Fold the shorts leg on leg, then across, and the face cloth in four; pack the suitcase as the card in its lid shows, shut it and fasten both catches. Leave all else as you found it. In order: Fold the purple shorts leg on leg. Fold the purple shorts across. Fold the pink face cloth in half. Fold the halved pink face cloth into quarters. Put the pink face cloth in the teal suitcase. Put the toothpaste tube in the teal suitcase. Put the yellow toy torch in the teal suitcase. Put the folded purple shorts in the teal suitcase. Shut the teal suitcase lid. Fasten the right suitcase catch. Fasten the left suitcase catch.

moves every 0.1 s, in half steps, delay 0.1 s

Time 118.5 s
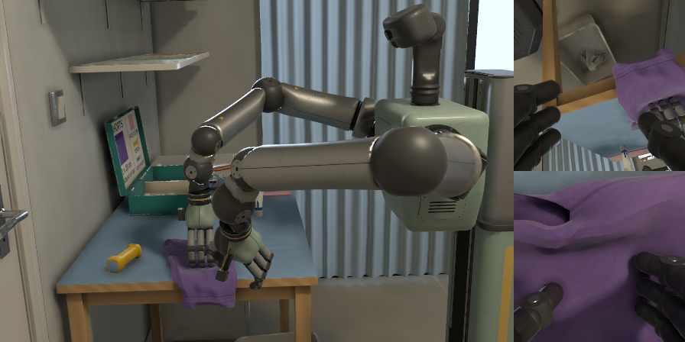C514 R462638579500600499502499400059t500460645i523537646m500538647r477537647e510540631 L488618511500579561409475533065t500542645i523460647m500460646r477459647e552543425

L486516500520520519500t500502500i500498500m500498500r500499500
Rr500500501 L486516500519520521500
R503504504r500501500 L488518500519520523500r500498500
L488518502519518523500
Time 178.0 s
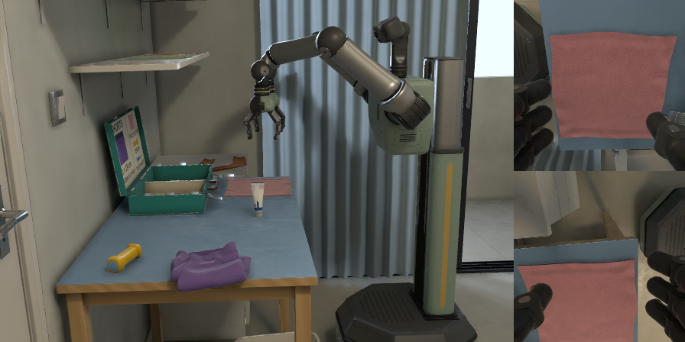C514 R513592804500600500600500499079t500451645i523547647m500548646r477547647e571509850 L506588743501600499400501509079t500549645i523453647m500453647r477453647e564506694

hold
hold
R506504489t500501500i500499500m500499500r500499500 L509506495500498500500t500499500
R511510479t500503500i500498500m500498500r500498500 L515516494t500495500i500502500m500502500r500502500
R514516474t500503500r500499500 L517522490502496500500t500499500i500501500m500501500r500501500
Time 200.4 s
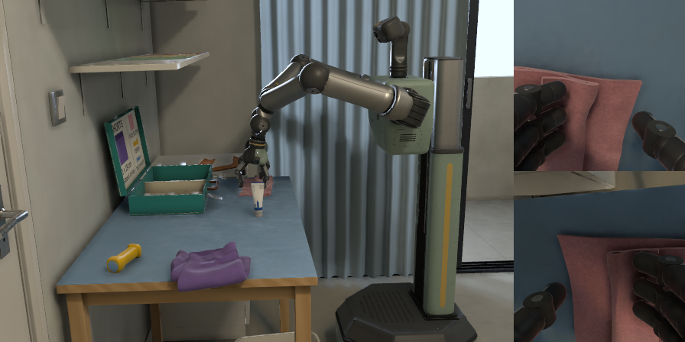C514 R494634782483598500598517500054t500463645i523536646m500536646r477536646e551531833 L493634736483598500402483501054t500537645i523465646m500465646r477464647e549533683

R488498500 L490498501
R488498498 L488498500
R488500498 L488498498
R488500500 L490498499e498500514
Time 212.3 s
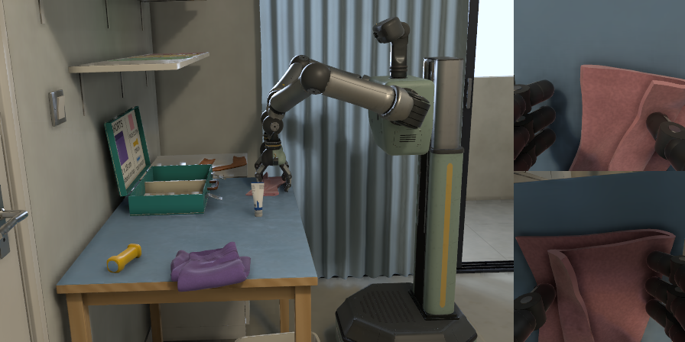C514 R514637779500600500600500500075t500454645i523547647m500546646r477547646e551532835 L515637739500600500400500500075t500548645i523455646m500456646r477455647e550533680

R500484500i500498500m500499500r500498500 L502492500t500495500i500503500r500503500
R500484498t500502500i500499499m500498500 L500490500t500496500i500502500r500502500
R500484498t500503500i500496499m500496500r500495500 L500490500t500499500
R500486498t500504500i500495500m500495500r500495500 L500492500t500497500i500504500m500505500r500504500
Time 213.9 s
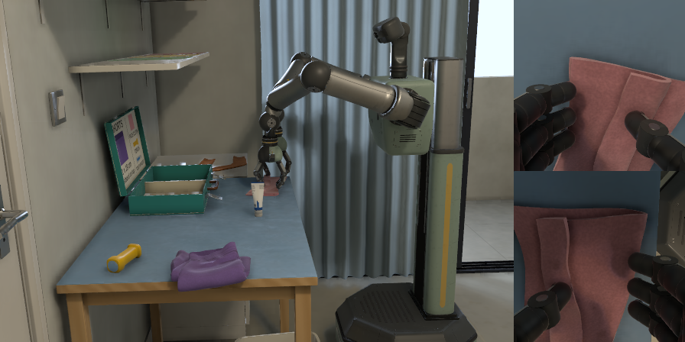C514 R518632773500600500600500500043t500469645i523530647m500530647r477530647e552528833 L512634738500600500400500500037t500529645i523474647m500474646r477474647e550532681

R502506498t500505500i500495500m500495500r500495500 L502504500t500495500i500505500m500504500r500505500
R502512498t500505500i500495500m500495500r500495500 L502506498t500494500i500505500m500506500r500505500
R502512498t500505500i500495500m500495500r500495500 L500506498t500495500i500505500m500504500r500505500
R502512500t500502500i500499500m500499500r500499500 L502506498t500495500i500505500m500504500r500505500
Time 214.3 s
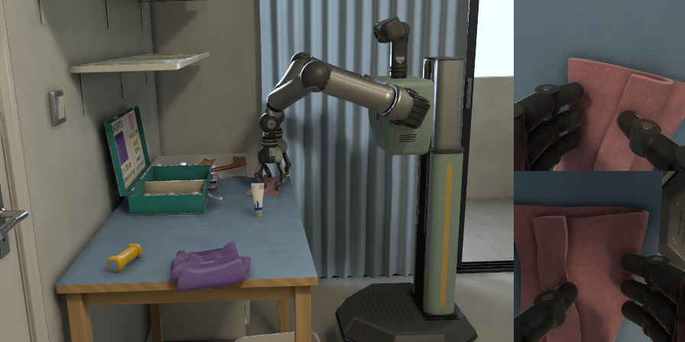C514 R518634773500600500600500500033t500473645i523525647m500524647r477525647e551529832 L512635738500600500400500500026t500524645i523479647m500479646r477479647e550532681

R502512500t500507498i500497499m500497499r500497499 L502506500t500495500i500505500m500504500r500505500
R502510500t500501500i500500501m500499500r500499500 L504504501t500495500i500504500m500504500r500504500
R502506500t500505499i500497500m500497500r500497500 L502502500t500496499m500501500
Rt500499501i500500501m500500501r500500501 Lt500490497i500505499m500504499r500505499
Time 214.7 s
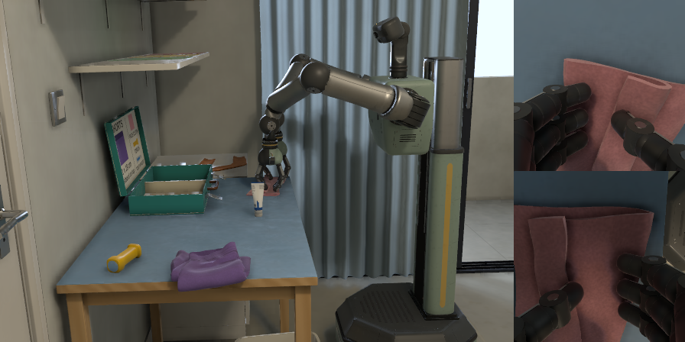C514 R518636773500600500600500500027t500477644i523523647m500522646r477522646e551531832 L512636738500600500400500500017t500518645i523485647m500484646r477484647e549533682

Rt500502500i500498500m500499500r500499500 Lt500485494i500508497m500507498r500508497
Rt500507498i500496499m500496499r500496499
Rt500506499m500496499r500496499 Lt500494498i500504499r500504499
R502500500t500503499 L502500500t500501502i500500501m500501501r500500501
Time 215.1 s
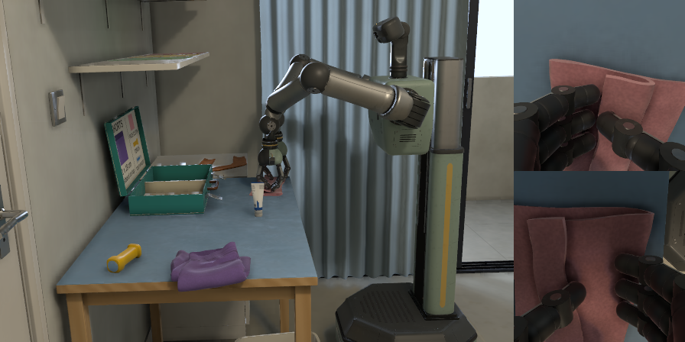C514 R518637773500600500600500500020t500481644i523520646m500519646r477520646e550531832 L512636738500600500400500500000t500506640i523492644m500489645r477492644e549533682

R502502500m500499500r500499500 L502502500t500504503i500498502m500499501
Rt500499500 L502502500t500504502
Rt500498501 Lt500504502
Rm500501500r500501500
Lt500503502r500499501
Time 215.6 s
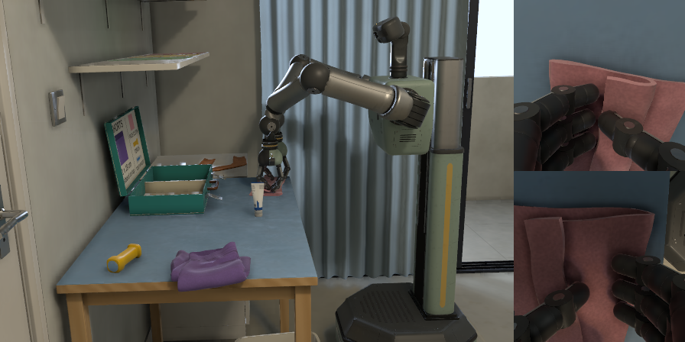C514 R518637773500600500600500500019t500482644i523519646m500518646r477519646e550531832 L512637738500600500400500500003t500509643i523490646m500489646r477491645e549533682

Ri500501501 Lt500503502m500499501
R502502500t500499501r500501501 L502502500
R502504500 L502504500t500502501
hold
Rm500500501
hold
Ri500499500r500499500
hold
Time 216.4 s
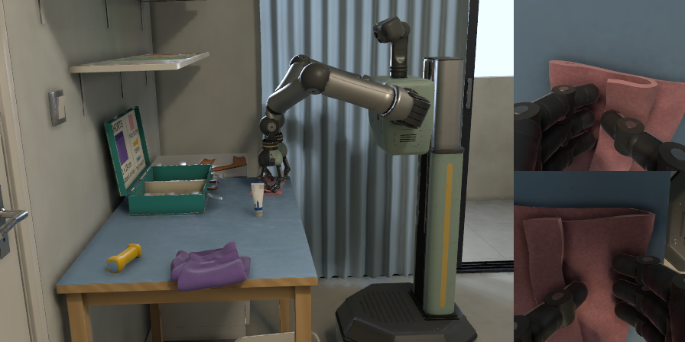C514 R518637773500600500600500500019t500481645i523519647m500518647r477519647e550532832 L512637738500600500400500500004t500510644i523491646m500488646r477491646e549533682

R502502500
R502504500
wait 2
L502506500
L502508500
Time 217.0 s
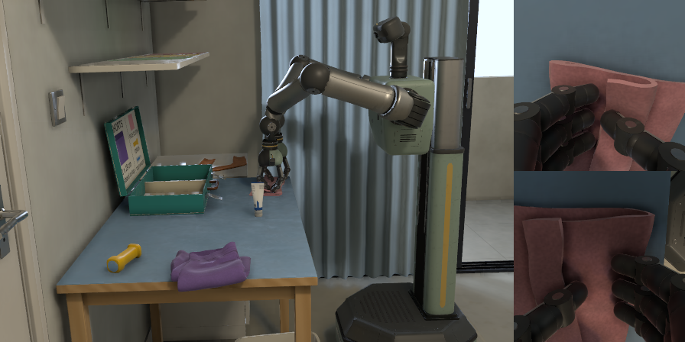C514 R518638773500600500600500500019t500481645i523518646m500518647r477519647e550532832 L512637738500600500400500500004t500510644i523491646m500488646r477491646e549533682

hold
hold
R498504500 L500506500t500503501i500499501
R496504499t500499500i500501500 L500506500500500502500i500498501r500498501
R496502499t500495500i500504500m500505500r500504500 L498506500t500507501i500494500m500496500r500494500
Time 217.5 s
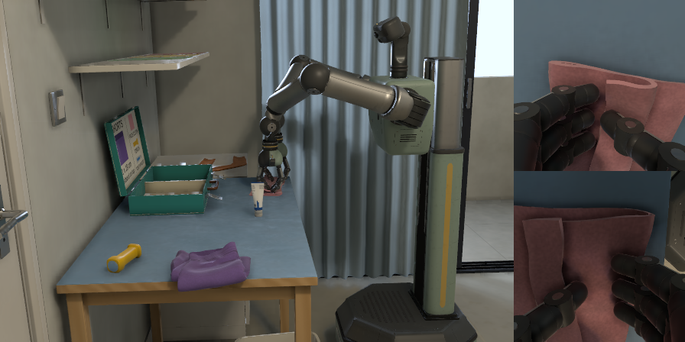C514 R518638773500600500600500500019t500481645i523518646m500518647r477519647e550532831 L512638738500600500400500500004t500510644i523490646m500488646r477491646e549534682

R496502501t500497500i500501500m500502500r500501500 Lt500505501i500497500m500499500r500497500
R496502501t500493500i500505500m500505500r500505500 L498506500502500502500t500509502i500493501m500495501r500493501
R496502499t500495501i500503500m500503500r500503500 L498504500i500495501m500497500r500495501
R496502499t500491501i500506500m500507500r500506500 L498504500t500514503i500491501m500493501r500491501
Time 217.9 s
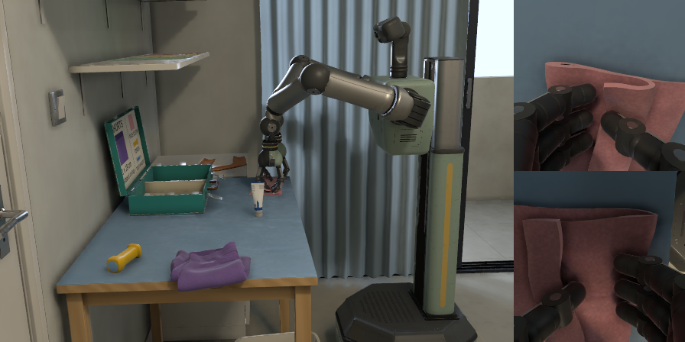C514 R517638773500600500600500500023t500479644i523521646m500520646r477521646e550532831 L511638738498600500400498500006t500511643i523488646m500487646r477488646e549534681

R496502499t500493501m500505500r500504500 L498504500t500511503i500493501m500495501r500493501
R496502499t500490500i500507500m500508500r500507500 L498504500t500515502i500490501m500492501r500490501
R498502500t500492501i500505501m500506501 Li500492502
R498502500t500490500i500508500m500509500r500508500 L500506500t500515502i500489502m500490501r500490501
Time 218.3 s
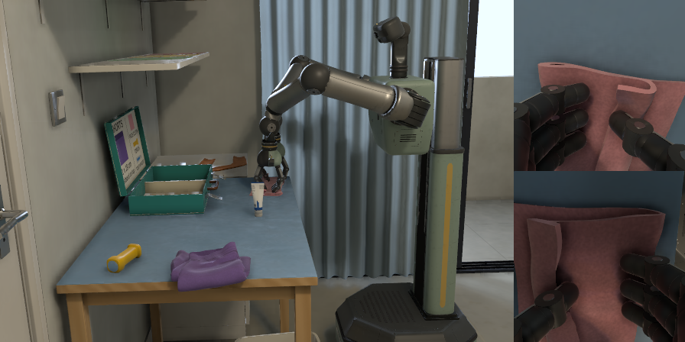C514 R516638773500600500600500500035t500473645i523526646m500526646r477526646e550532831 L510638738498600500400498500018t500518644i523482646m500483646r477482646e549534681

R498502502i500507501m500508501 L500506500t500513502
R498502502t500489500i500510500m500510500r500509500 L500506500t500515501i500487501m500488500r500489501
R498502500i500509500m500508500 L500506498t500513501
R498502500t500489500i500512500m500511500r500510500 L500506498t500514500i500486500m500488500r500488500
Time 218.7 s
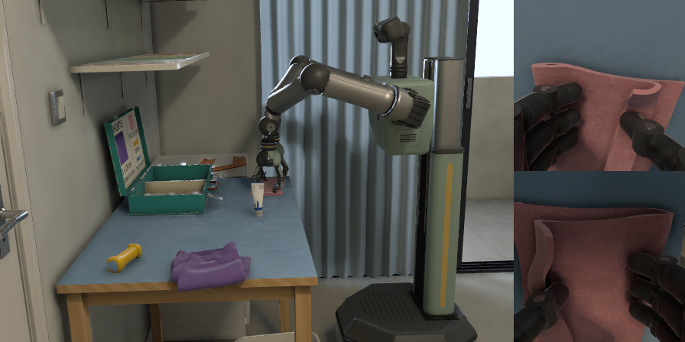C514 R514638773500600500600500500051t500464645i523532646m500533646r477533646e550532830 L510638738497600500400497500034t500528645i523476646m500476646r477475646e549534682

R498502500t500491499i500510500r500509500 Lt500513500i500487500m500489500r500489500
R498502500t500489499i500512500m500511500r500511500 L500506500t500515500i500485500m500487500r500487500
R498502500t500490500i500510500m500510500r500509501 L500506500t500513499i500486500m500488500r500488500
R500502500t500491500i500509500m500510500r500509500 Lt500510499i500487500m500489500r500489500
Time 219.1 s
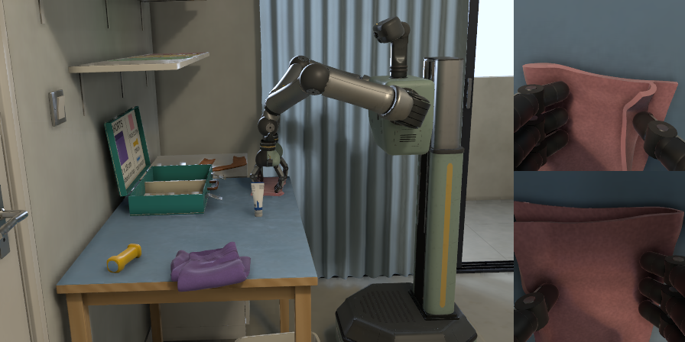C514 R513638773500600500600500500069t500455644i523543646m500542646r477542646e550533830 L509638738498600500400498500057t500540645i523465646m500465646r477465646e549534682

R500502500t500492500i500508500m500509500r500508500 L502504500500500502500t500496500i500501501m500501501r500501501
R498502500t500498500i500503500m500504500r500503500 L500504500t500484499i500510500m500509500r500509500
R498502502t500510500i500495500m500494500r500495500 Lt500478498i500514500m500514500r500513500
Rt500518500i500489500m500489500r500489500 Lr500511499
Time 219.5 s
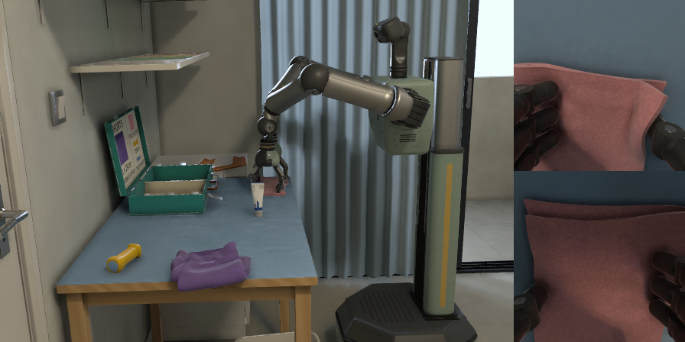C514 R513638773500600500600500500085t500447644i523551646m500551646r477550646e549533829 L509638738498600500400498500064t500541644i523461646m500460646r477461646e549534682

Rt500520499i500488500m500487500r500488500 Lt500490499i500508500m500508500r500508500
Ri500491500 Li500506500m500506500r500506500
Rt500511499i500490500m500491500r500491500 Lt500499501i500505500r500505500
Rt500506500i500492500m500492500r500492500 Lt500501501m500504500
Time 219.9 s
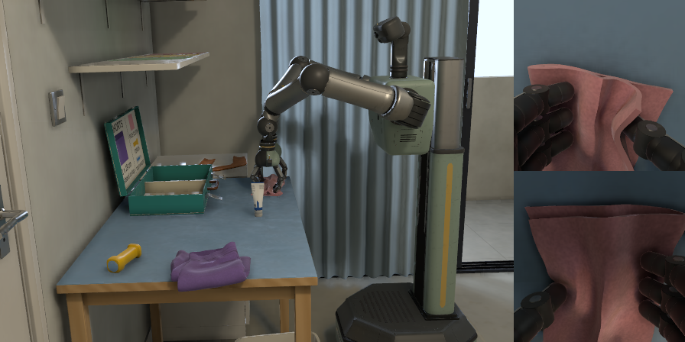C514 R512638773500600500600500500054t500467644i523540646m500539646r477539646e549533829 L509638738498600500400498500036t500525643i523472646m500472646r477473646e549534682

Rt500506500i500492500m500492500r500492500 Lt500500501i500503500r500503500
Ri500493500m500493500r500493500
Rt500502500 Lt500501501
Ri500496500m500496500r500496500
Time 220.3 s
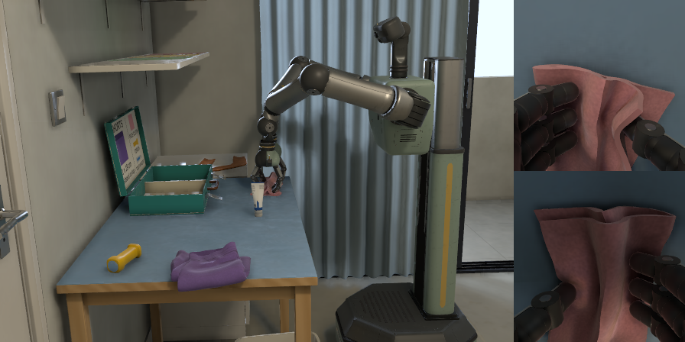C514 R512638773500600500600500500041t500472644i523532646m500532646r477532646e549533829 L509638738498600500400498500034t500526644i523475646m500474646r477475646e549534682

Li500501501m500501501
Rt500500501
Rt500499501
L500502500499500504500t500502500i500499500m500500501r500499501
L498500500500500512500t500506500i500494500m500495500r500494501
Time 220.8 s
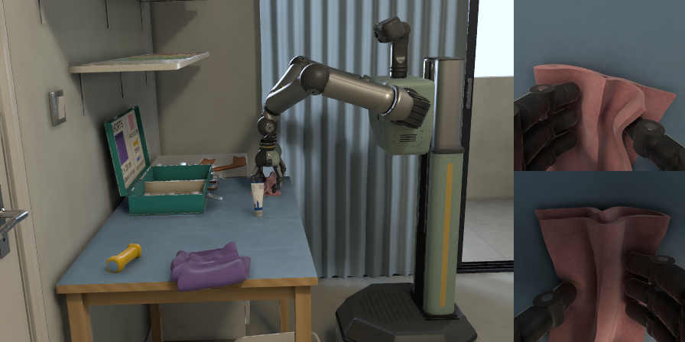C514 R512638773500600500600500500039t500472645i523529646m500529646r477529646e549533829 L509638738497600500400497500035t500527645i523475646m500474646r477475646e549534682

L498498500499500520500t500503500i500497500m500497500r500497500
L500496500501500522500t500506500i500494500m500494500r500493500
Rt500499500 L500496500501500520500t500502500i500497500m500498500r500496500
L500496500500500514500t500505500i500493500m500494500r500493500
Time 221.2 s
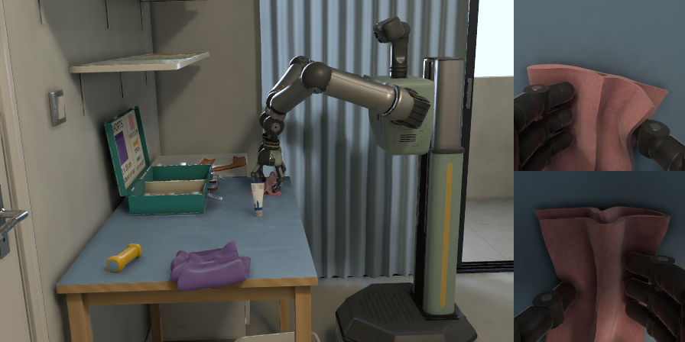C514 R512638773500600500600500500039t500472645i523529646m500528646r477529646e549533829 L508637738484599500401484500045t500532645i523470646m500470647r477470646e550533679

R500502500 L498498500499500508500t500503500m500496500
L496500499499500504500t500506501i500491501m500493500r500492501
L496500499t500503500i500494501m500495500r500495501
L498500500t500505500i500492500m500493500r500492500
